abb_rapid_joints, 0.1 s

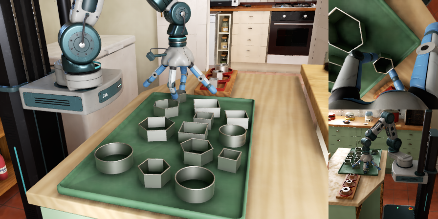R joints 48 -87 12 125 0 42 -46, 413 71 42, 0 0 -100, 9 100 0, 49, tips 0 -32 158, 124 0 138, 0 36 158, -124 0 138. Torso joints 581. Base. Camera 673 -891 383, -29 88 -38, 95 30 -3
MoveAbsJ [48.1,-86.9,12.3,125.4,0.1,42.1,-45.9], vmax, fine, tool0;
g_MoveTo 48.9;
Set_thumb [0.0,-32.3,157.6];
Set_index [124.2,0.0,137.9];
Set_middle [0.0,35.6,158.0];
Set_ring [-124.3,0.0,137.9];
Set_torso [581.0];
Set_base [0.0,0.0,0.0];

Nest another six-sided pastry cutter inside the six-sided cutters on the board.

g_MoveTo 31.7;
Set_thumb [0.0,-25.6,155.0];
Set_index [118.7,0.0,142.5];
Set_middle [0.0,22.9,153.3];
Set_ring [-118.7,0.0,142.5];
Set_base [0.1,0.0,0.0];
